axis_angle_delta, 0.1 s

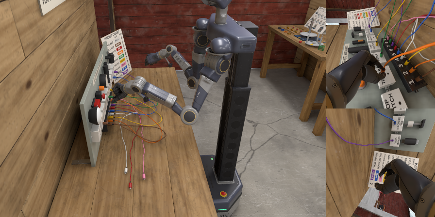R 422 -488 971, 32 -69 -64, 90 43 0, 13, tips 15 27 125, 15 66 125, 6 44 74, -10 41 66, -21 40 59. L 629 105 1002, 77 2 -64, -2 100 0, 3, tips 15 -34 125, 16 -58 126, 7 -45 63, -10 -43 56, -22 -42 51. Base. Camera 424 1415 1733, -5 -85 -52, -100 6 0

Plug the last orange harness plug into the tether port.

right position: 0.0 0.0 0.0; gripper: 1.2; thumb: 0.0 0.0 -0.1; index: 0.0 -0.1 0.0; middle: 0.0 0.0 0.0; ring: 0.0 0.0 0.0; little: 0.0 0.0 -0.1
left position: 0.0 0.0 0.0; gripper: 0.0; thumb: 0.1 -0.9 -0.2; index: 0.1 0.8 -0.3; middle: 0.0 0.0 0.0; ring: 0.0 0.1 0.0; little: 0.0 0.0 0.1
base: 0.0 0.0 0.0
